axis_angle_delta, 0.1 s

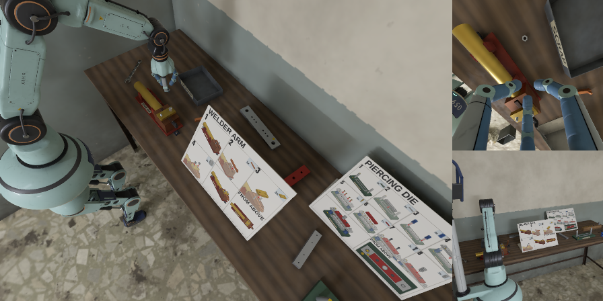R 483 -3 136, 0 1 -100, 52 -85 -1, 25, tips 0 -20 146, 18 11 147, -18 10 146. Base. Camera 213 -737 930, 32 36 -88, 81 -59 6

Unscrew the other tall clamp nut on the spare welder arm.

position: -2.1 -5.0 0.0; rotation: -0.02 0.01 -1.00 26.0; gripper: 2.6; thumb: 0.0 0.0 0.0; index: 0.0 0.0 0.0; middle: 0.0 0.1 0.0
base: 0.0 0.0 0.0
